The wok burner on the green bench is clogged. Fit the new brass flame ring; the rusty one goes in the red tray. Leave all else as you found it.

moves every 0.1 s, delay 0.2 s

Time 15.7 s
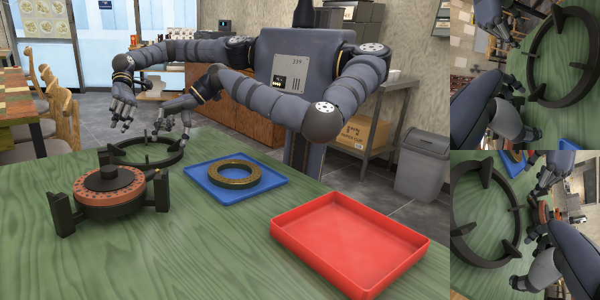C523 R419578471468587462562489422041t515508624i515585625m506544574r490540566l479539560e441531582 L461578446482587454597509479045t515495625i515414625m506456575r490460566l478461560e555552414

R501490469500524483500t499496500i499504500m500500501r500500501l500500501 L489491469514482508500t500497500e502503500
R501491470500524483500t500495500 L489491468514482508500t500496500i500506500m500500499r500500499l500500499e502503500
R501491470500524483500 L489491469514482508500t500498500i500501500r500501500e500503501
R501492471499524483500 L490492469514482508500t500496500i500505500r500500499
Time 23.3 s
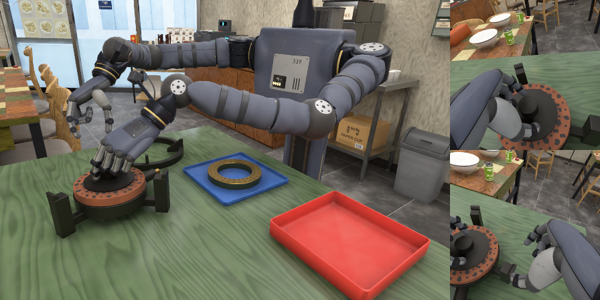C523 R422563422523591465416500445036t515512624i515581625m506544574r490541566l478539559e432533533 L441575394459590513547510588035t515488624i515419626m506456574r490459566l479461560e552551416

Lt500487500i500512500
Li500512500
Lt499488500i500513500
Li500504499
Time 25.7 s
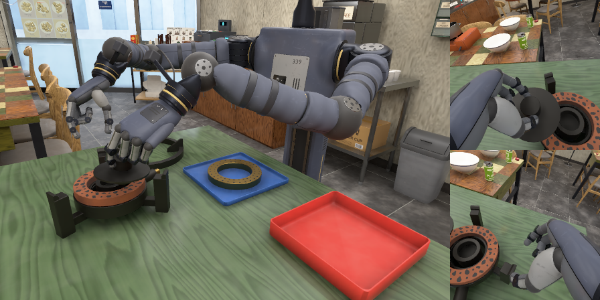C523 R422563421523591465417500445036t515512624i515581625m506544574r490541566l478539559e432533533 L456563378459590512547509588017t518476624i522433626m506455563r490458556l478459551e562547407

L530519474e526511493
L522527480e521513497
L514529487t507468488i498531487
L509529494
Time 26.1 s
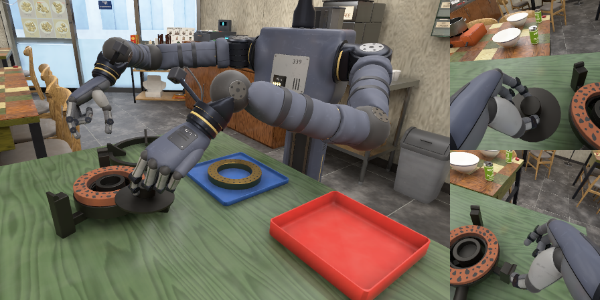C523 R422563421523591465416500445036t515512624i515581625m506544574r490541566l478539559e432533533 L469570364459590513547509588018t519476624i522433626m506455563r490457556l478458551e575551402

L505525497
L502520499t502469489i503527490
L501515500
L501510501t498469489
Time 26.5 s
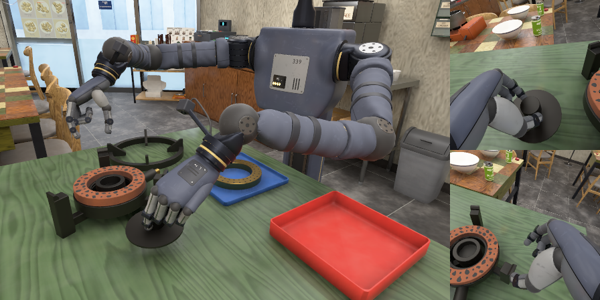C523 R422563421523591465416500445036t515512624i515581625m506544574r490541566l478539559e432533533 L472583361459590513547509588017t526476624i515434625m506455563r490457556l478458551e579557402

L501506501t497470490
L501501501t496471490
L501500500
Lt496472490i505527490
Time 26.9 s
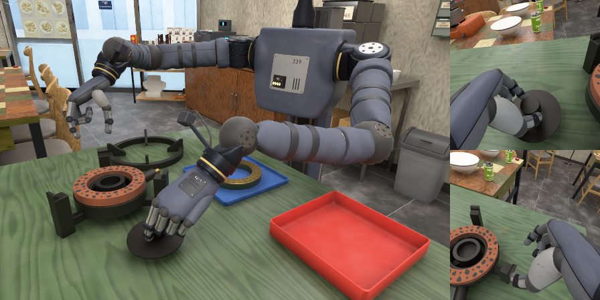C523 R422563422523591465416500445036t515512624i515581625m506544574r490541566l478539559e432533533 L472588361459590513547510588016t526475624i515433625m506455563r490457556l478458551e580559403

Lt496473491
L501502500t497483496i503517495
Lt500497499i500503499
L500502500t501501500i500499500
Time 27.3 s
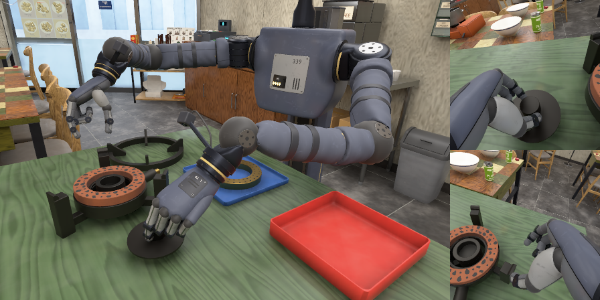C523 R422563422523591465416500445036t515512624i515581625m506544574r490541566l478539559e432533533 L472588361459590512547510588017t524476624i515433625m506455563r490457556l478458551e580560403

Lt501501499i500497500
Lt501502499i500496500
Lt499504500i500493500m500500502r500501501l500501501
Lt494509500i500490500m500501506r500501502l501503503
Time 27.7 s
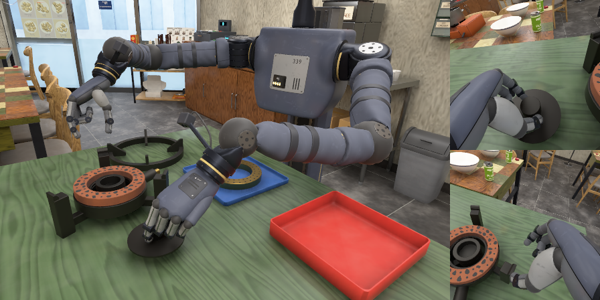C523 R422563422523591465416500445036t515512624i515581625m506544574r490541566l478539559e432533533 L472588361459590512547510588021t525479624i515431625m506455563r490457556l478458551e579560404

L500500500t491507501r500502506l501502505
R501500499 L500497500t492504500m500500506r500501504l501501503
R502502496501499501500 L501492500t492501500m500500506r501503504l500499504
R503503492501498501500 L499484502r500501505l500501504
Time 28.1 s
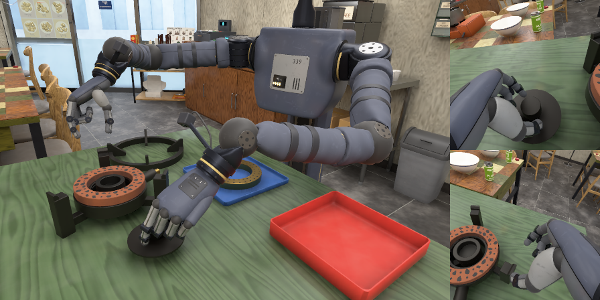C523 R422563422523591465416500445036t515512624i515581625m506544574r490541566l478539559e432533533 L472588361459590513547510588033t520487624i515421625m506456568r490459560l478460554e579560404

R505504490502497502500 L493477505500502499500t498499500
R506505489502496503500 L485475511500506497500t500499500m500500501r500499503l501501503
R506505487502496503500 L477477517500511495500t501499500m500500501
R506506486503496503500t500494500i500506500 L472481522500513494500t501507500i500493500r500500501
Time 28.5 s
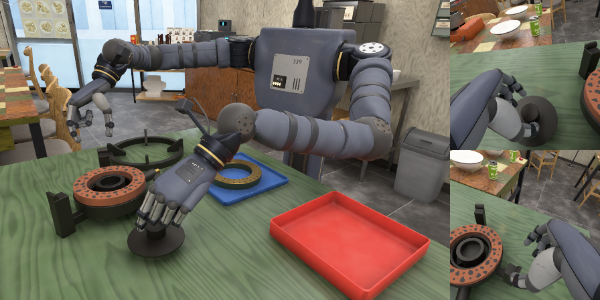C523 R423565418522592468419499442036t515512624i515581625m506544574r490541566l478539559e433533529 L470581363460591514549509587033t514487624i515420625m506456573r490460565l478461559e578557403

R505506486503496502500 L472484522499513494500i500492500
R505505488502496502500 L475486520499512495500
R505503491501497502500 L480488518500510496500t500503500
R504503492501498502500 L484491515500508497500
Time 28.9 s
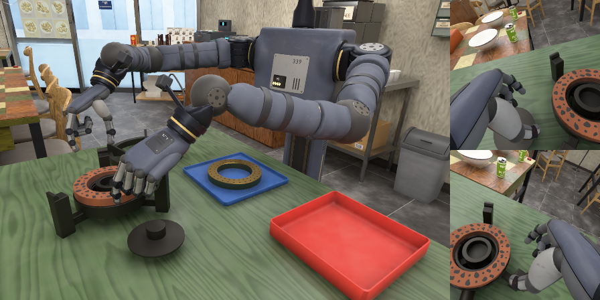C523 R425568412521594473422499437043t515507624i515586625m506544574r490541566l478539559e434534522 L460573373471594519565505576042t515492624i515414625m506456574r490460566l479461560e566549405

R502502494501498502500 L488494510500506498500
R502502495 L493496506500504498500
L497498503
hold
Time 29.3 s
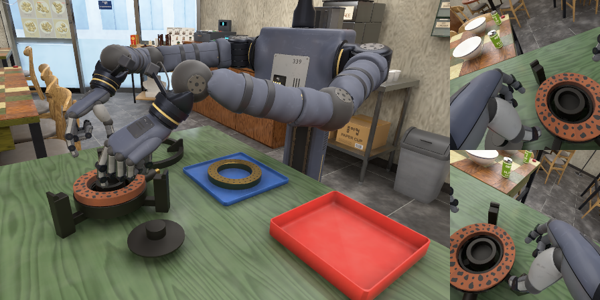C523 R426569409520595475425498434044t515506624i515587625m506544574r490541566l478539559e436534518 L454570379478595522574502568044t515494624i515413625m506456574r490460566l479461560e557543409

hold
hold
R502505499 L499505501e502499499
R503511498 L498511503
R503517498 L499517502
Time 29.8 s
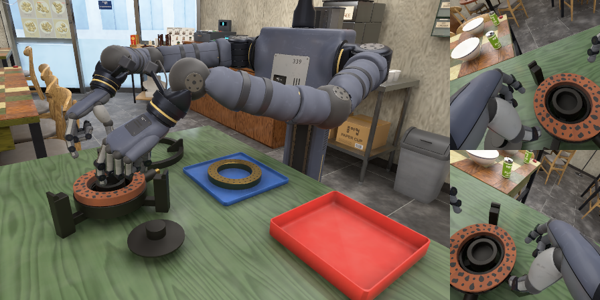C523 R427569409519595475425498434044t515506624i515587625m506544574r490541566l478539559e436534518 L453569379478595522574501567045t515494624i515413625m506456574r490460566l479461560e556542410

R501520500 L499520501
R500519500 L500519500
R500517500 L500517500
R500513500 L500513500
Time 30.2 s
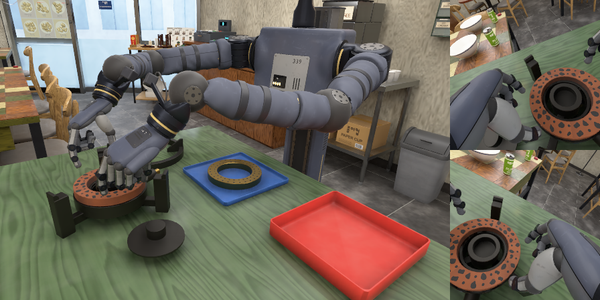C523 R427576408519595475425498434044t515506624i515587625m506544574r490541566l478539559e436537517 L453576380478595522574501567045t515494624i515413625m506456574r490460566l479461560e557545410

R501510500 L500509500
R502505499e500498498 L499505502
R503501497 L498502503
R504498495 L496499505
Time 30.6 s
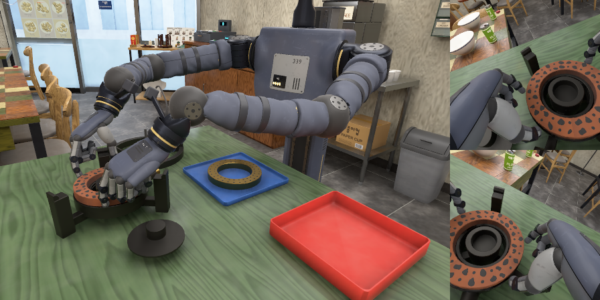C523 R427582408519595475425498434044t515506624i515587625m506544574r490541566l478539559e437540517 L453582380478595522574501567045t515494624i515413625m506456574r490460566l479461560e557548411

R506499494 L494499506
R508499492 L492500508
R511500490 L490500511
R514500488t505503501i502499501 L488500514t504499501i502503501
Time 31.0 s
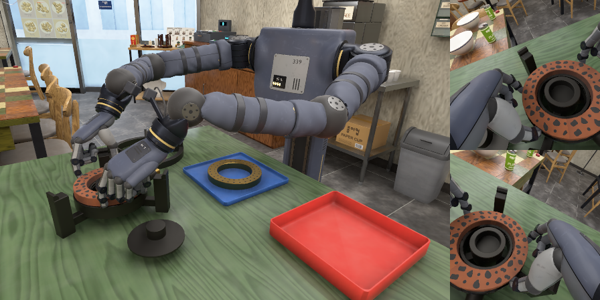C523 R429582406519595476425498434046t513505624i514588625m506544574r490541566l478539559e437539516 L451582381478595522574501567045t514494624i514411625m506456574r490460566l479461560e556548412

R516500486t508504501 L486500516t506495501i503506501l500500499
R515499488t511505502i505495502 L487500515t509489501i504513501m500500497r500500498l500500498
R514499490t511507502i504492502 Lt511486501i504516501r500500497l501500497
Rt511512502i504487502m500500497r500500498l501500498 Lm500500497
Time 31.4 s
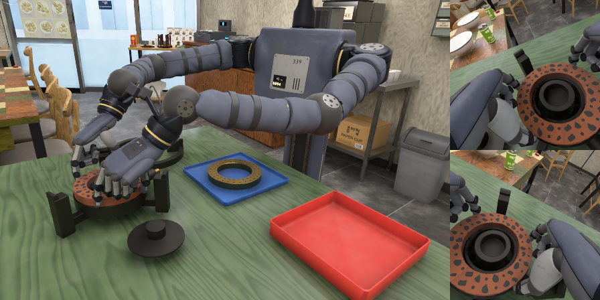C523 R430582404518595476423498436052t505502623i511593624m506544574r490541566l478539559e438539513 L449582383479596521573501568053t504498623i511405624m506456574r490460566l479461560e553547413

Rt511513501i504486501r500500497 Li504516502m500500497r500500497l501499497
R513499491m500500497l501501497 Lm500500497r500500497
R513494491m500500497r500500497 L490495513
R513487491m500500497r500500497l501500498 L490488513m500500497r500500497l500500498
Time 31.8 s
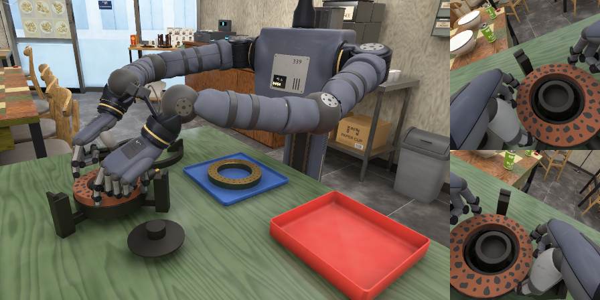C523 R430582404518596476423499436052t503502623i511593625m506544572r490541564l479539558e439539512 L449582383479596521572501569052t503497622i511404624m506456571r490460563l479461557e553547414

R514477491498496499500m500500497l500500498 L490478513
R516468492t512512502m500500497r500500497l500500498 L493468514
R524464491498494499500 L502463513500502503500m500500497r500499498l500499498
R534465488498493499500m500500497r500501497l500501498 L513464511501500502500
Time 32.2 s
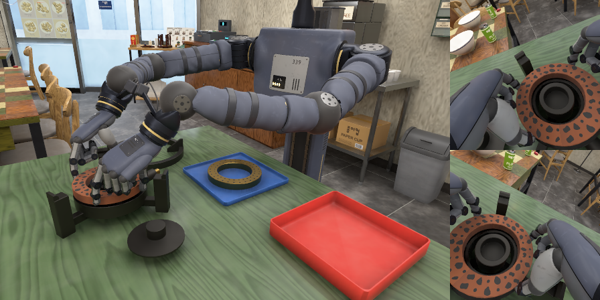C523 R430579403518596477423499436051t503503623i511594624m506544568r490540561l479540555e438538512 L449579383480596521572500569052t503497623i511404624m506456567r490460560l479460554e553546413

R546471485498491499500e507486485 L527471509501498502500e529497481
R556478483498488499500e509489482 L537479508501496502500m500499498r500499498l500499499e539504480
R563486482498487499500m500501498r499501498l500501498e511495479 L544488507501495502500e543512483
R564491483498488498500e513498478 L545492506501495502500e543512486
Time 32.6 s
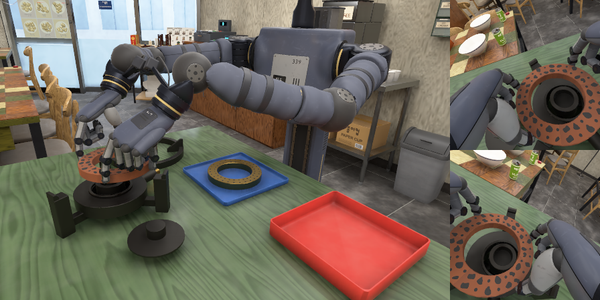C523 R438567401519596478426499433051t503503623i511594624m506544565r490541558l479541553e439532509 L457567382478596519568501573052t503497623i511404624m506456564r490459558l479459552e561543407

R564494483498488498500 L545495506501495502500r499498499e543510489
R564495484498487499500 L544495506501495502500e543508492
R565495485499487499500 L545496506501495502500
R566495485499487498500 L545496506501495501500
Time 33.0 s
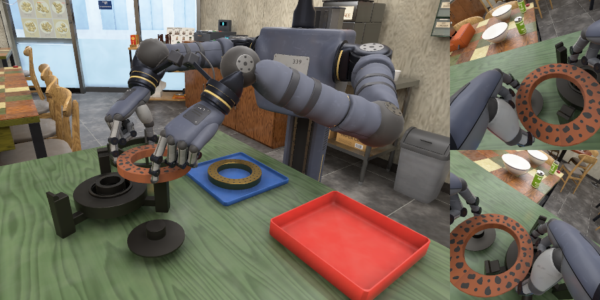C523 R458565395522596480435499424051t503503623i511594624m506545563r490542556l478542551e443531501 L480565378475596515558502582053t502497622i511404624m506455563r490458556l478458551e582548399

R566495485498487498500 L545496505501495501500
R566496485498487498500 L544496504501495502500
R566496486499487498500e527497472 L545497504501495502500
R567496486499487498500e528496474 L545497504501495502500
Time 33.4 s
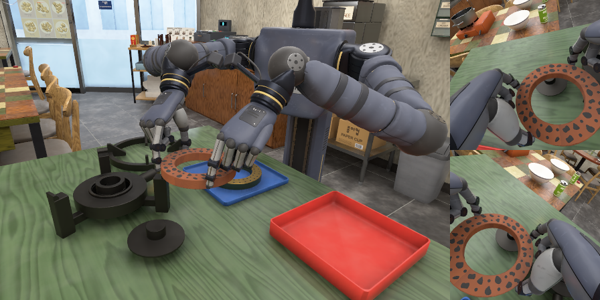C523 R480564388524596483446499416051t503504623i511594624m506545563r490542556l478542551e450531492 L504564375474596512546502589053t502497622i511404624m506455563r490457556l478458551e603551396

R568495486498487498500e530498475 L545496503501495502500
R568495487498487498500e534499473 L544496503500495502500
R568495488499487498500e536499475 L544497503500495501500e544490514
R568496488499487498500e537493476 L544498502501495501500e544486517
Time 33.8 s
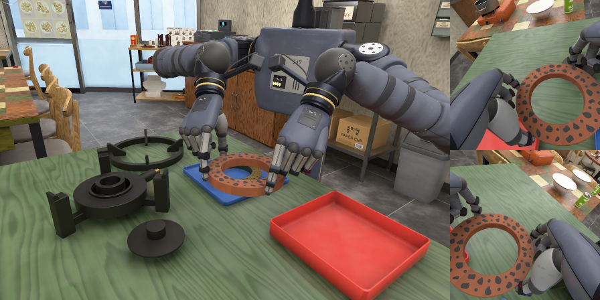C523 R501565382526596487459499409051t502503623i511594624m506545563r490542556l478542551e460530481 L527564372472596509534501594053t503497622i511404624m506455563r490457556l478458551e624550399

R568496488499487497500e539481479 L543496501500495502500e544483521
R568498490499487498500e541483480 L542499502500495502500e541482523
R564501491498488498500e541496482 L538503501500495502500
R559508492499489497500e540505485 L533509501500496502500
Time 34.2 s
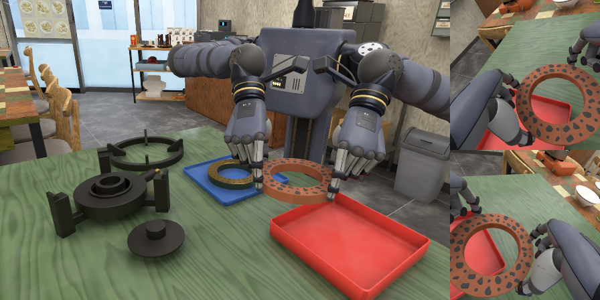C523 R523565375528596491472499404051t502503623i511594624m506545563r490542556l478542551e473526471 L550564369471596505521501598053t503497623i511404624m506455563r490457556l478458551e645544406

R550514495499490497500 L523514502500498502500
R541518498499492498500 L514519503500499502500
R532518500499494498500 L505519503
R525518502 L498518503
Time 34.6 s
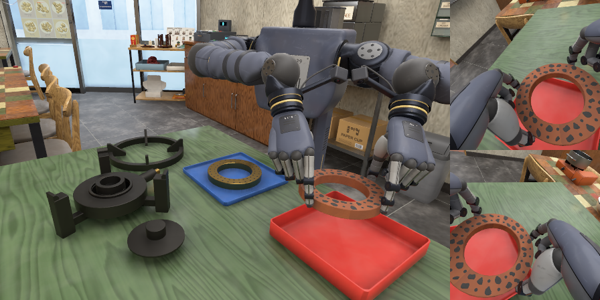C523 R541569370529596494483499402051t502503623i511594624m506545563r490542556l478542551e487527465 L569569367471596502510501599053t503497623i511404624m506455563r490457556l478458551e661534416

R521514503499495497500 L494514504
R518509503 L491509504
R517503504 L489503504500503502500
hold
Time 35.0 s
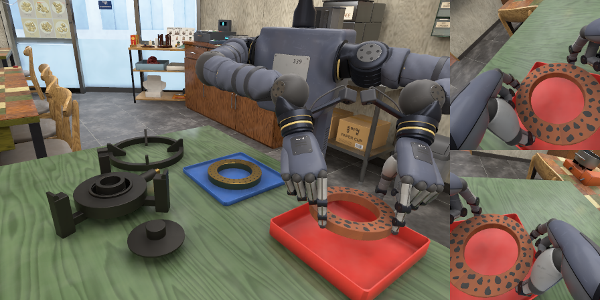C523 R546578368529596495485499401051t503503623i511594624m506545563r490542556l478542551e492532464 L573578366471596501508501600053t503497623i511404624m506455563r490457556l478458551e665531420

hold
hold
R518501505 L490501505
R518506505 L490506506
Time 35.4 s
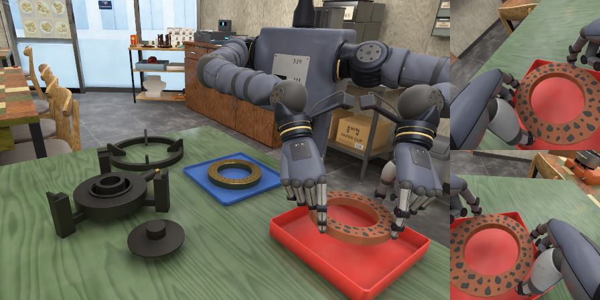C523 R546580368529596495486499401051t502503623i511594624m506545563r490542556l478542551e492533464 L573580366471596501508501600053t504497623i511404624m506455563r490457556l478458551e665531420

R517510505 L490510505
R517512504 L489512504
R517514504499497498500 L489515504
R517513504 L489514504499503503500
